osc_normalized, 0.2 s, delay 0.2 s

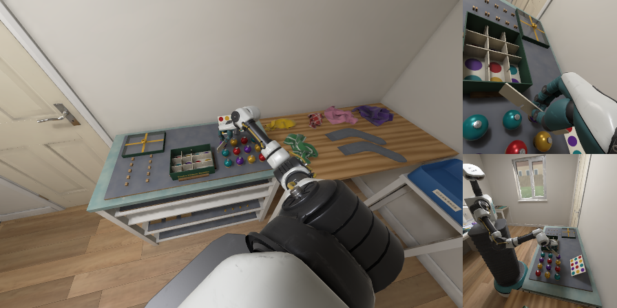R 529 -441 128, 8 3 -100, 91 41 9, 0, tips 15 39 124, 23 53 125, 6 51 125, -10 43 56, -22 42 51. Base. Head -42 49. Camera 50 -58 717, 49 -44 -75, -67 -74 0

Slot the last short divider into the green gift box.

[0.049, 0.191, 0.006, 0.004, 0.010, 0.214, 1.00, 0.000, 0.000, 0.000, 0.000, 0.000, 0.000, 0.000, 0.000, 0.000, 0.000, 0.000, 0.000, 0.000, 0.000, 0.000, 0.000, 0.000, 0.000, 0.000, 0.000]
